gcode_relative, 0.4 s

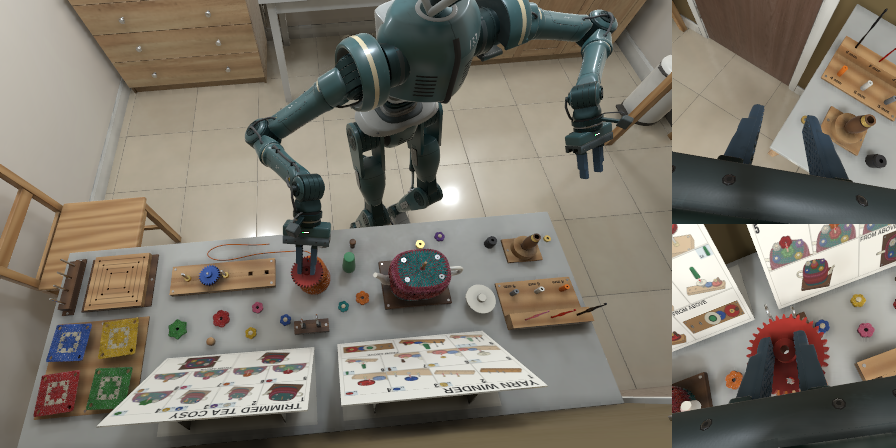R 394 -535 222, 60 -36 -71, -51 -86 1, 21. L 485 294 230, 71 1 -71, 1 -100 0, 40. Base. Camera 690 -575 1052, -41 17 -90, 43 90 -2

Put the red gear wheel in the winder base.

T1 G91 G1 X-55.4 Y-74.0 Z-28.4 A0.3 B-0.2 C-10.5 S0.0
